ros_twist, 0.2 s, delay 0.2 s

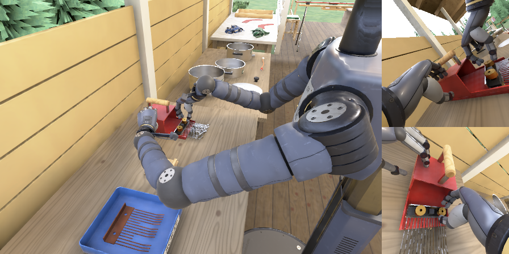R 567 -180 48, 2 -1 -100, 94 -33 2, 28, tips 14 25 124, 24 69 125, 7 68 125, -10 41 57, -22 42 51. L 656 -68 67, 35 -63 -69, -33 61 -72, 48, tips 15 -15 124, 21 -78 125, 4 -79 125, -13 -79 122, -28 -81 110. Base. Camera 157 630 628, 35 -74 -57, -91 -42 0

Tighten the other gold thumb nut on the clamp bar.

right_twist: {linear: {x: 0.000, y: 0.000, z: 0.000}, angular: {x: 0.02, y: 0.01, z: 1.97}}
right_gripper: {position: 0.032}
right_thumb: {thumb_x: 0.000, thumb_y: 0.000, thumb_z: 0.000}
right_index: {index_x: 0.000, index_y: 0.000, index_z: 0.000}
right_middle: {middle_x: 0.000, middle_y: 0.000, middle_z: 0.000}
right_ring: {ring_x: 0.000, ring_y: 0.000, ring_z: 0.000}
right_little: {little_x: 0.006, little_y: -0.008, little_z: 0.019}
left_twist: {linear: {x: 0.000, y: 0.000, z: 0.000}, angular: {x: 0.00, y: 0.00, z: 0.00}}
left_gripper: {position: 0.033}
left_thumb: {thumb_x: 0.000, thumb_y: 0.000, thumb_z: 0.000}
left_index: {index_x: 0.000, index_y: 0.000, index_z: 0.000}
left_middle: {middle_x: 0.000, middle_y: 0.000, middle_z: 0.000}
left_ring: {ring_x: 0.000, ring_y: 0.000, ring_z: 0.000}
left_little: {little_x: 0.000, little_y: 0.000, little_z: 0.000}
cmd_vel: {linear: {x: 0.000, y: 0.000}, angular: {z: 0.00}}
